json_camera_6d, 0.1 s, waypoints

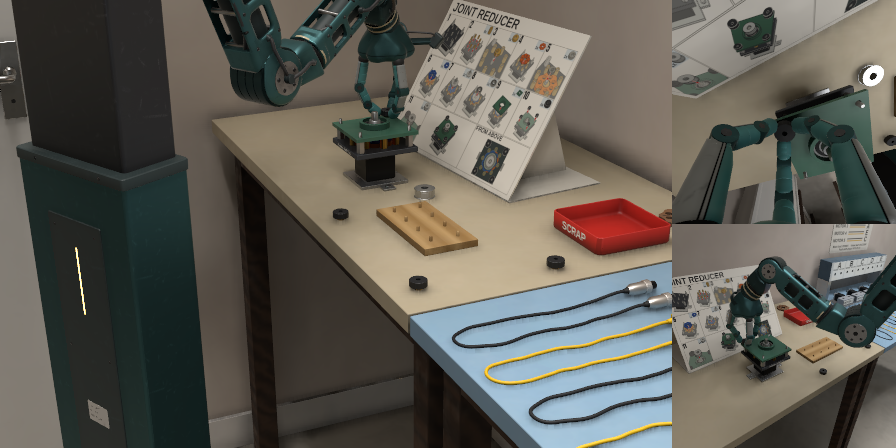R 92 -210 1867, 4 92 38, -50 35 -79, 20, tips 0 -18 152, 17 10 152, -15 9 153. Base. Camera 1477, -3 -93 -38
{"arm": {"position": [0.092, -0.210, 1.867], "rotation": [0.867, 0.161, -0.471, -0.497, 0.350, -0.794], "gripper": 0.020, "thumb": [0.000, -0.018, 0.152], "index": [0.017, 0.010, 0.152], "middle": [-0.015, 0.009, 0.153]}, "base": [0.000, 0.000, 0.000]}

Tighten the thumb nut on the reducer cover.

{"arm": {"position": [0.093, -0.210, 1.866], "rotation": [0.870, 0.159, -0.467, -0.492, 0.348, -0.798], "gripper": 0.026, "thumb": [0.000, -0.021, 0.152], "index": [0.019, 0.011, 0.152], "middle": [-0.017, 0.009, 0.152]}, "base": [0.000, 0.000, 0.001]}
